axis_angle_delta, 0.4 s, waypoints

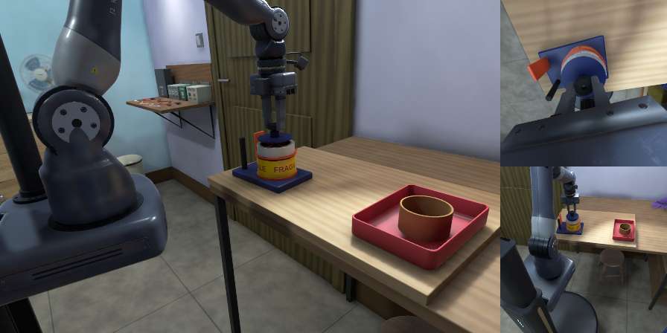R 478 58 967, 0 0 -100, 31 -95 0, 29. Base. Camera 118 -603 1134, 37 86 -34, 90 -42 -8

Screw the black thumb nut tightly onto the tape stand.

position: -0.1 0.1 0.0; rotation: 0.06 0.56 0.82 0.1; gripper: 4.2
base: 0.0 0.0 0.0
